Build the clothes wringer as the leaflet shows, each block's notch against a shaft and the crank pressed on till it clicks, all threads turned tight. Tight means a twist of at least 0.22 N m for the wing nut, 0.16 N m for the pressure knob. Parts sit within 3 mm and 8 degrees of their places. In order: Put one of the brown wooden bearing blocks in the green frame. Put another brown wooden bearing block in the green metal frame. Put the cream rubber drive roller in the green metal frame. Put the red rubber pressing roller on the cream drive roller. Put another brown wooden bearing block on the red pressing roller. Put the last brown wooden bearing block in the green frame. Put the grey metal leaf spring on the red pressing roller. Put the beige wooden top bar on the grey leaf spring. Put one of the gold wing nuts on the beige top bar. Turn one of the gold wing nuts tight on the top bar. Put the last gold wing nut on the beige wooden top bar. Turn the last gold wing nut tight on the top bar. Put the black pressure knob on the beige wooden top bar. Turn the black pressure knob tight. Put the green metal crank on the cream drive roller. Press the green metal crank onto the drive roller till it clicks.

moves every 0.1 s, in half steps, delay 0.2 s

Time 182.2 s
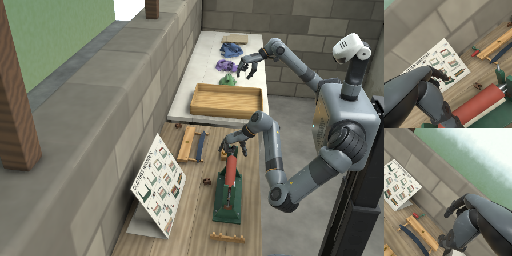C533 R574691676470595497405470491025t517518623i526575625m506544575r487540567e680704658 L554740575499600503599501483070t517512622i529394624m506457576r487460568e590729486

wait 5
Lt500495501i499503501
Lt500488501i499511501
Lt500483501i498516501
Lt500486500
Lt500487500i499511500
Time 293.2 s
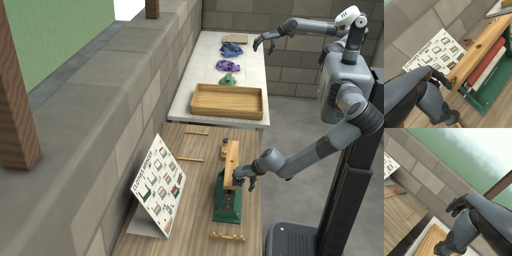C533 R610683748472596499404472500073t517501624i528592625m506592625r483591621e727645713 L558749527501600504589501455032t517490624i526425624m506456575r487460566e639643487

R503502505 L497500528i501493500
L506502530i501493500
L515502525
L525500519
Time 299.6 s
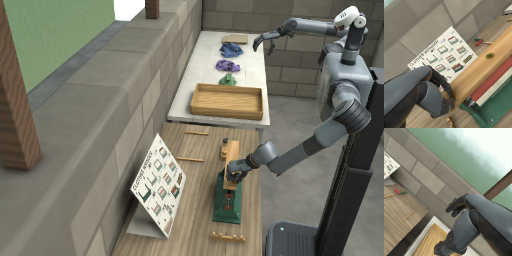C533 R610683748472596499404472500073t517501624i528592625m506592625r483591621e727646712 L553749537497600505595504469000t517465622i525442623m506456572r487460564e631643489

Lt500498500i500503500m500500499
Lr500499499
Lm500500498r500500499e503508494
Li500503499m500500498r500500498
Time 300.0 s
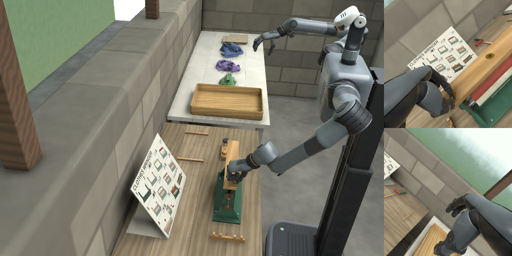C533 R610683748472596499404472500073t517501624i528592625m506592625r483591621e727646712 L553749537497600505595504469000t517464622i525442624m506456570r487459563e632643488

L502502498500500500500t500498499i500503499m500500497r500500497
Lt500499500i500502499
Lt500501501i500501500m500499500r500500499e503506494
Lt500502501m500500502r500500502
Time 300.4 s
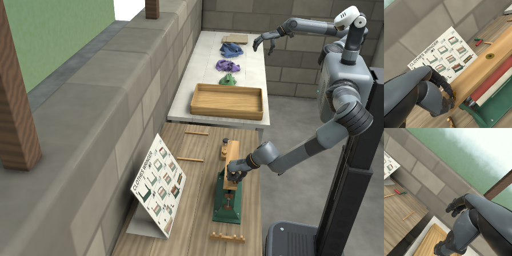C533 R610683748472596499404472500073t517501624i528592625m506592625r483591621e727646712 L553749537497600505595504469000t517463622i524442624m506456568r487459561e632644488

Li500500501m500500503
Lt500501500r500500503
Lt500501500m500500502e503506494
Lt500503501i500497500m500500505r500501505
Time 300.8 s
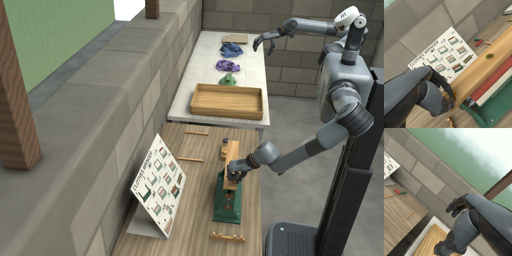C533 R610683748472596499404472500073t517501624i528592625m506592625r483591621e727646712 L553749537497600506595504469000t517465623i525442625m506456569r487459561e633645487

L502504498500502500500
L500504498500506500500i501496500
Lt500501500
hold
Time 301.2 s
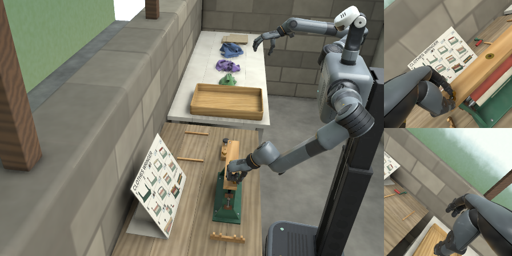C533 R610683748472596499404472500073t517501624i528592625m506592625r483591621e727646712 L553749537497600506595504469003t517467624i525440625m506456574r487460566e634645487

hold
L500500502500508500500i500501500
L498498502500520502500
L498498502500526502500
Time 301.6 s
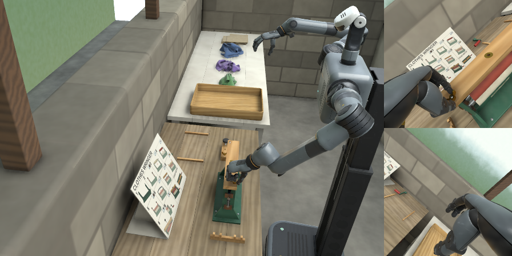C533 R610683748472596499404472500073t517501624i528592625m506592625r483591621e727646712 L553750536497600506594504467005t517468624i525437625m506456575r487460567e633645487

L498502500500528500500i500501500
L498502500502532500500e503518494
L498500500502534500500e505524493
L500500500502536500500
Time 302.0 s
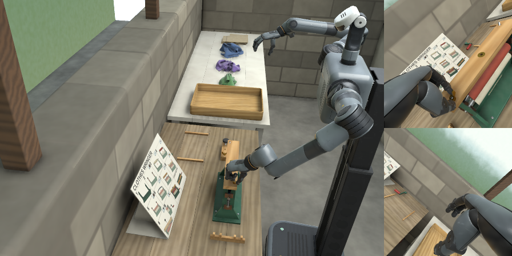C533 R610683748472596499404472500073t517501624i528592625m506592625r483591621e727646712 L553750537498600505587505451005t517468624i525438625m506456575r487460567e633647487

L498500500500536500500
L498500502500538500500
L498500502500538500500
L500500502502536500500
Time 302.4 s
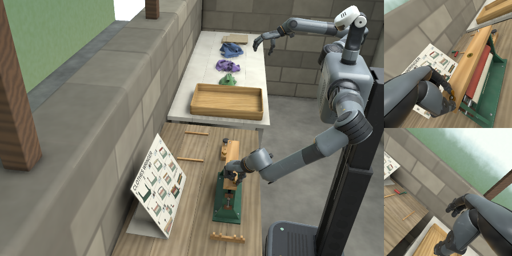C533 R610683748472596499404472500073t517501624i528592625m506592625r483591621e727646712 L552750537499600507571506430005t517469624i525438625m506456575r487460567e633652486

L500500502502536500500t498499499i500502499
L500500502500538500500t497498499
L500500502500538500500i500503499
L500500502500536500500
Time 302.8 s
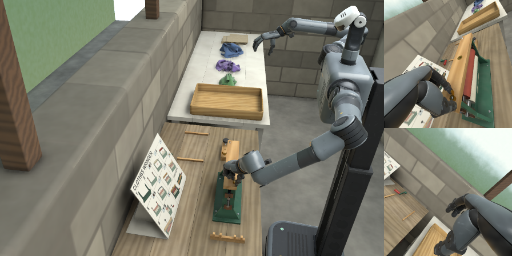C533 R610683748472596499404472500073t517501624i528592625m506592625r483591621e727646712 L552749537500600508549507413007t519470624i525437625m506456575r487460567e631657486

L502500502500536500500t496497499
L502500502500538500500i500504499
L502500502500536500500t495496499
L502500502500528500500t494495499
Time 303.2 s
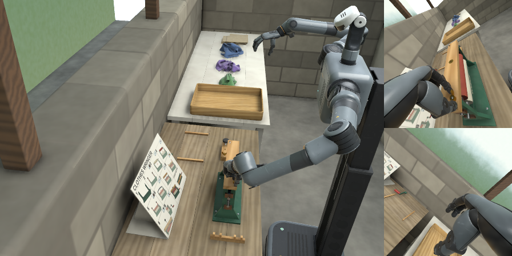C533 R610683748472596499404472500073t517501624i528592625m506592625r483591621e727646712 L552749537501600507523507403008t519470624i525437625m506456575r487460567e627662487

L502500500500518500500i500505499
L502500500500514500500t493494498
L502500500500498500500i499506499
Lt492493498
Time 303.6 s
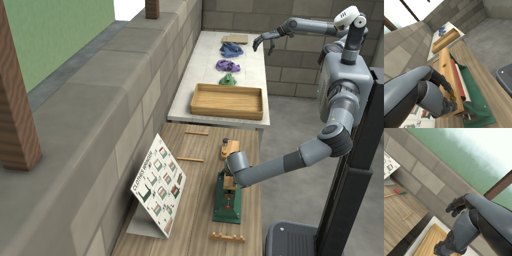C533 R610683748472596499404472500073t517501624i528592625m506592625r483591621e727646712 L552749537502600507504507400008t520471624i525437625m506456575r487460567e623666489

Lt492493498i499506498
Lt493493498
Li500507498
L498498500500500500500t494495498i500504498
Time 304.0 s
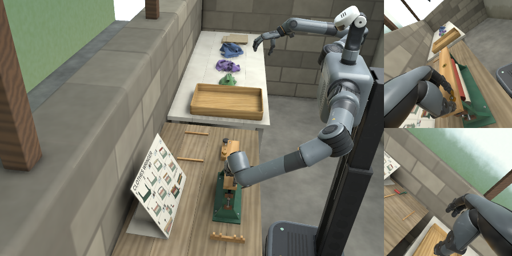C533 R610683748472596499404472500073t517501624i528592625m506592625r483591621e727646712 L552749537502600507506507400007t517470624i525438626m506456575r487460567e624666489

L498498500500486500500t493502498i500497498
L500498498500472500500t493509498i501490498
L500498498500466500500t494512498i501488499
L498498498500464500500t497511499i501489500
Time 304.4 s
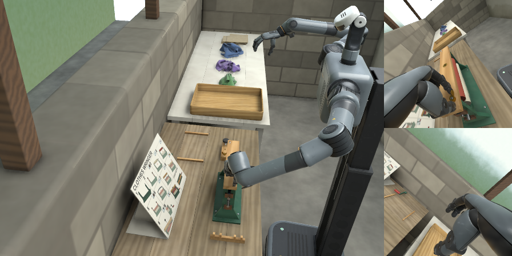C533 R610683748472596499404472500073t517501624i528592625m506592625r483591621e727646712 L552750537502600507510507401007t516470623i525437624m506456575r487460567e625665488

L500498498500464500500t504506501i500495501
L500494498500464500500t506502502
L502488500500468500500i500500501
L502480500500474500500t503499501
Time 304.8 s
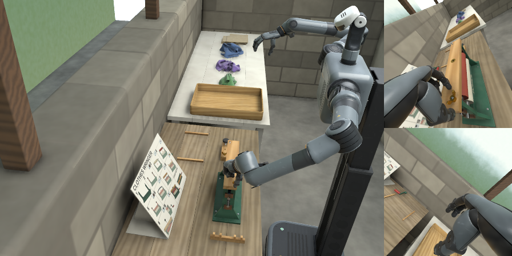C533 R610683748472596499404472500073t517501624i528592625m506592625r483591621e727646712 L552749537501600507536506407026t511483622i526425624m506456575r487460567e629659486

L500468498500478500500
L498458498500482500500
L500456500500488500500
L500460500500494500500
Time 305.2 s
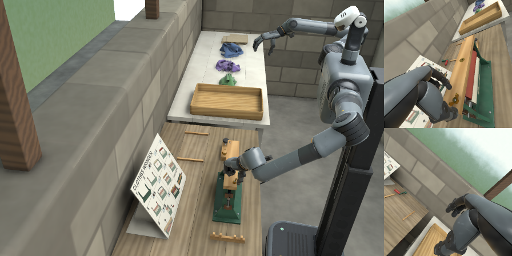C533 R610683748472596499404472500073t517501624i528592625m506592625r483591621e727646712 L552745537500600507555506417026t516483624i526424625m506456575r487460567e632651486

L500476500
hold
hold
hold
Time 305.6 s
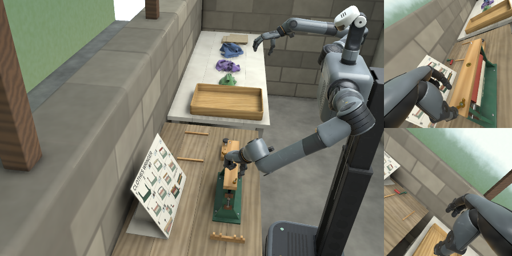C533 R610683748472596499404472500073t517501624i528592625m506592625r483591621e727646712 L552737537499600507560506420026t516482624i526424625m506456575r487460567e634644487

Ri500501500m500499500
Rt500497500i500504500m500487497r501493499
Rt500492500i501509500m500468484r502472491
Rt500488499i501512499m500456462r504453469
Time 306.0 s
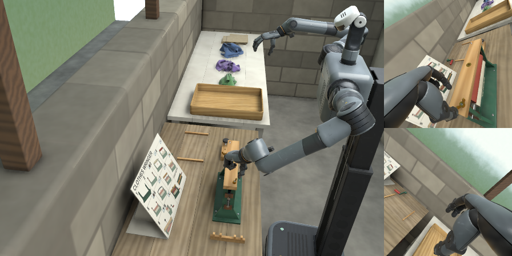C533 R610683748472596499404472500073t517501624i528592625m506592625r483591621e727646712 L552737536499600507560506420026t516482624i526424625m506456575r487460567e634644487

Rt501489498i501509499m500467457r503458455
Rm500485469r501478457
Rt500497499
Rm500499495r500500491
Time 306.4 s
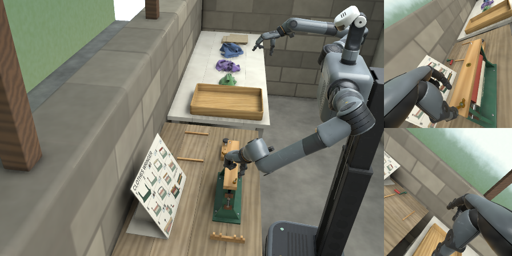C533 R610683748472596499404472500069t517490623i529604624m506547590r487545593e727646712 L552737537499600507560506420026t516482624i526424625m506456575r487460567e634644487

Rr500500497
Rr500500498
hold
hold
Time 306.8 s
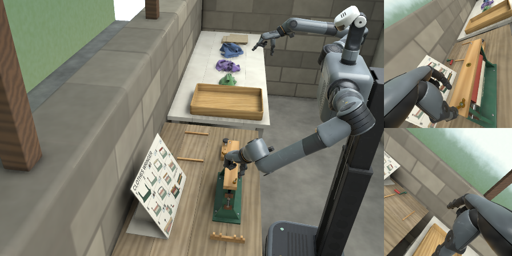C533 R610683748472596499404472500071t517487622i529605624m506544575r487540568e727646712 L552737537499600507560506420026t516482624i526424625m506456575r487460567e634644487

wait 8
R482516490t500509502i500498501 L499478485502496500500
R461536480500502498500t500515502i499492501 L498456471502492502500
R443554468501504496500t500517501i499489501 L498436461503488505500
R435562459501506496500t500512500i499488500 L494424456505486505500
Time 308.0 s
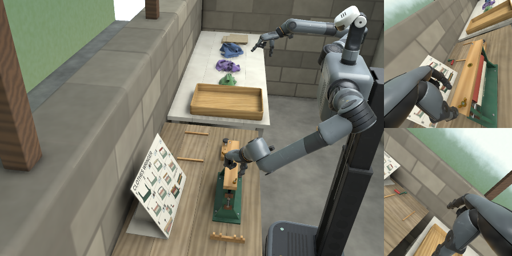C533 R608685747472596499404472500066t517491623i529604624m506544575r487540567e727645713 L552734534499600508561507421026t516482624i526424625m506456575r487460567e635642488

R435566448501506496500t500511500i499489500 L487416455505486505500
R439564437501508494500t500508500i499488500 L482416456505484505500
R447560426499508494500t500509500i499488500 L477420461505484505500
R454556422499508494500t500505500i500499500 L472422466505484507500
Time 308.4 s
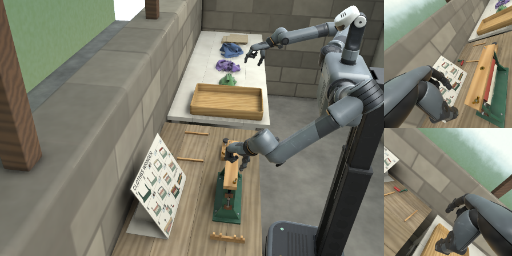C533 R595699738477597500403477505041t517508624i527588625m506544575r487540567e717638719 L550717525494599511569512428026t516482624i526425625m506456575r487460567e640627493

R461556419500510492500t500499500i500499500 L476418469506482509500
R463558417500510492500t500501500i500496500 L483414470506480509500
R465562420499510494500i500495500 L503416472506476509500
R466564422499510494500t500503500i500495500 L526424472506474511500
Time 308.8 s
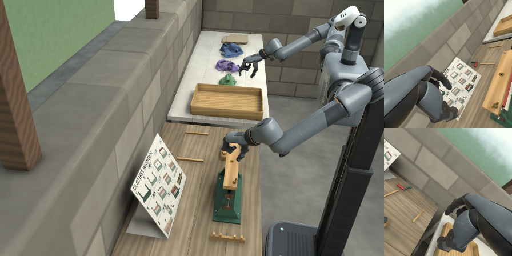C533 R585712721484599501402483512033t517513624i527583625m506544575r487540567e704638726 L544699518487598514577519439026t516482624i526425625m506456575r487460567e645619497

R468568424499508494500t500504500i500496500m500500499r500500499 L535438476506478511500
R470572427499508496500t500499500i500499500r500500501 L532456482505484507500e556490515
R470572427499506496500t499500500r500500501e400528511 L518478489504492503500
R468574426499506496500t500499500e396532502 L505494495
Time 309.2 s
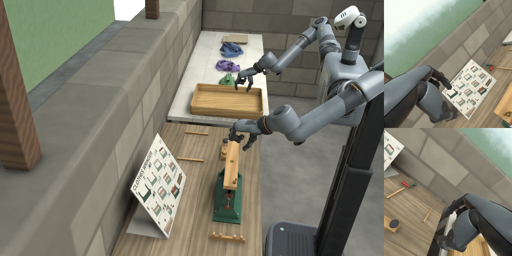C533 R578726704489599502402489519027t517516624i526576625m506544575r487540566e685642732 L549684512477596515584528454026t516482624i526425625m506456575r487460567e658612503

R467576428499506496500m500500501 L496502497500500500500
R469580431499504496500r500500499
R472578433498504498500 L500500502
R475576432498504498500
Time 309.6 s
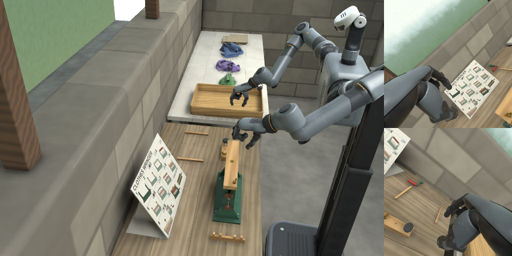C533 R572743688493600501403493524028t517515624i526577625m506544575r487540567e663650733 L550683511475596515585529456026t516482624i526425625m506456575r487460567e662612504

R475578432498504498500e416562463
R472578433500504498500e421560456
R472580433500504498500e428564449
R472580433499504496500
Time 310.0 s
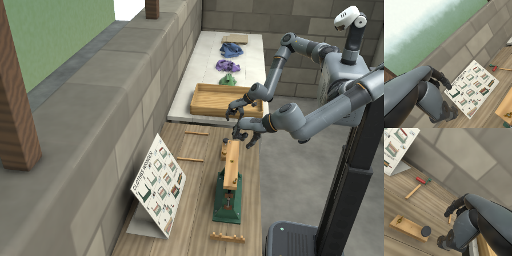C533 R566760674495600501404495527028t517515624i526577625m506544575r487540566e644663727 L550682512475596515585529456026t516482624i526425625m506456575r487460567e662612504

R472578433499504496500
R474576436
R480564445500502500500 L502498500
R485548460498502500500e474538454
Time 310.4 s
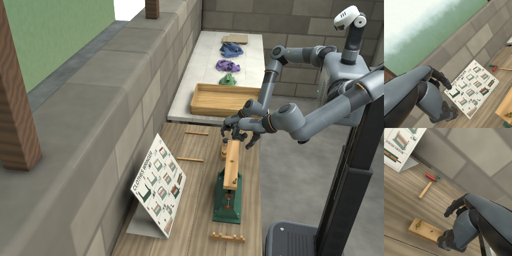C533 R560777659498600500405498530028t517515624i526577625m506544575r487540566e630677715 L550683511475596515585529456026t516482624i526425625m506456575r487460567e662612503

R490526478498502500500e485518473
hold
hold
hold
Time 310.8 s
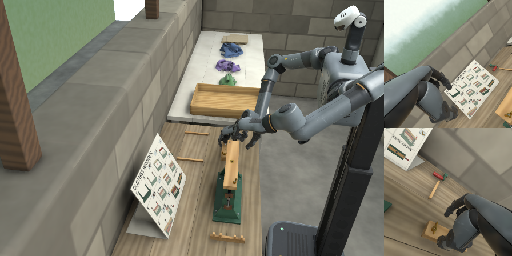C533 R557786651499600500405499531028t517515624i526577625m506544575r487540566e624686706 L550683511475596515585529456026t516482624i526425625m506456575r487460567e662611504

hold
hold
R496510497
R493522496
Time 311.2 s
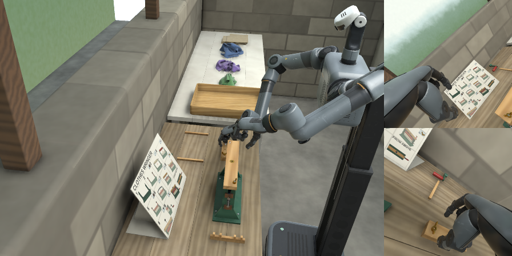C533 R557786652499600500405499531028t517515624i526577625m506544575r487540566e625686706 L550682511475596515585529456026t516482624i526425625m506456575r487460567e662611503

R492530498
R494532499500500502500
R498532498
R500528500
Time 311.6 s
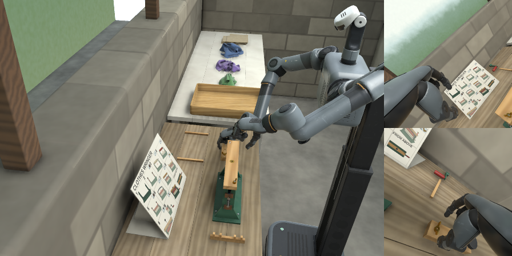C533 R556791651499600500405499531028t517515624i526577625m506544575r487540566e624689704 L550682511475596515585529456026t516482624i526425625m506456575r487460567e662611503

R500520500
R500512500
R500506500
hold
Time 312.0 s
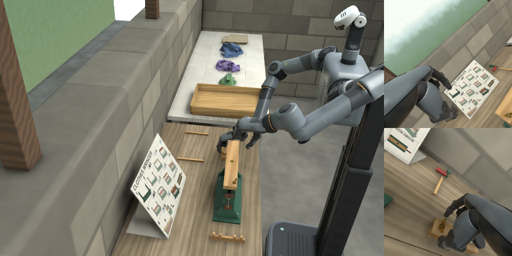C533 R556796651498600499405499531028t517515624i526577625m506544575r487540566e625694701 L550682511475596515585529456026t516482624i526425625m506456575r487460567e662611503

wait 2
R500498500t500506500i499494500
Rt500511500i499489500
Rt500512500i499488500
Rt500502499i500497499m500500499
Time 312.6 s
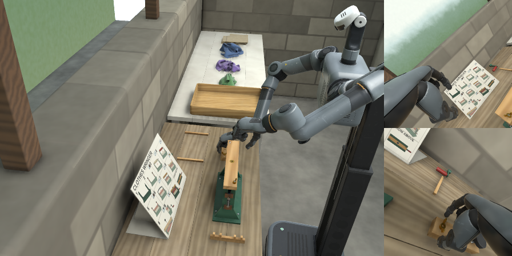C533 R556797651498600499405498531027t517516624i526576625m506544575r487540566e625694701 L550682511475596515585529456026t516482624i526425625m506456575r487460567e662611503

Rt501503499i500496498m500500497r500500498
Rr500500497
Rt501506499i500494499m500500497
Rm500500497r500500497
